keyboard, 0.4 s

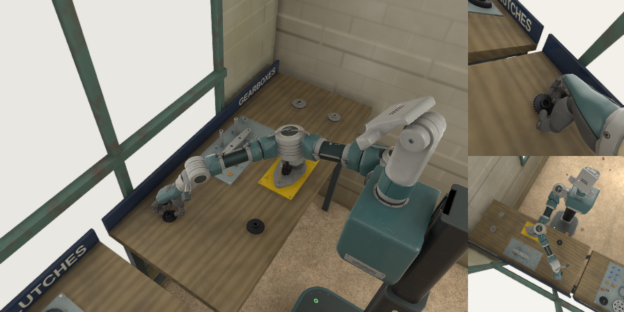R -226 1084 727, -1 98 -21, -100 0 8, 22, tips 17 21 107, 17 72 108, 7 44 74, -10 41 66, -22 39 60. Base. Camera 1091, 0 73 68, 100 0 0

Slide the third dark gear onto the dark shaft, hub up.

> f2 x7 thumb 1 5 1 index 0 -4 0
